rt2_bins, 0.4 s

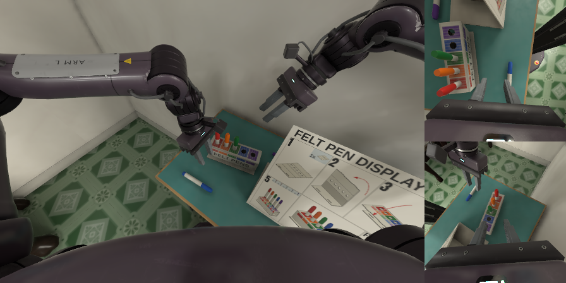R 448 -186 230, 2 54 -84, 100 -4 0, 38. L 371 4 120, -18 -21 -96, -79 61 2, 38. Base. Camera 128 -5 535, 59 -3 -81, -6 -100 0

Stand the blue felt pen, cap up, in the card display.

0 128 128 128 128 128 128 168 92 134 95 174 91 129 168 128 128 128
